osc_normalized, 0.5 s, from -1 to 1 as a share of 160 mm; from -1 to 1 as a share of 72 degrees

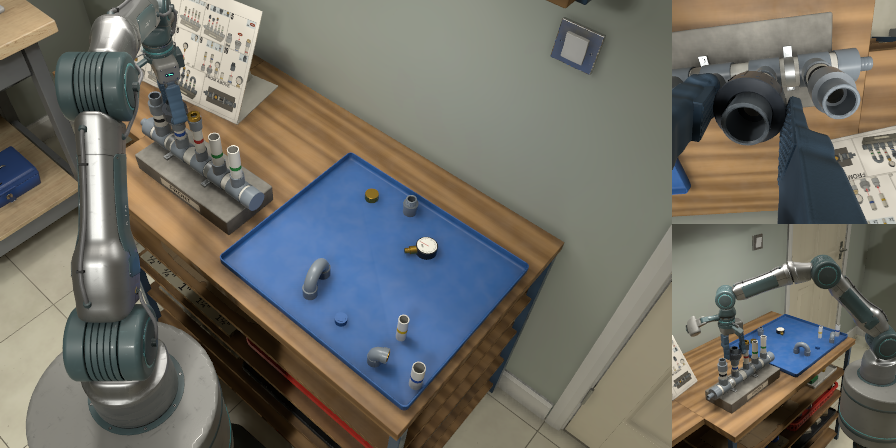R 512 430 204, -1 0 -100, 40 92 0, 55. Base. Camera -138 -607 1209, 48 40 -78, 65 -76 1

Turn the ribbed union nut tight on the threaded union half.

[0.060, -0.055, 0.000, -0.002, 0.000, -0.388, -0.21, 0.000, 0.000, 0.000]
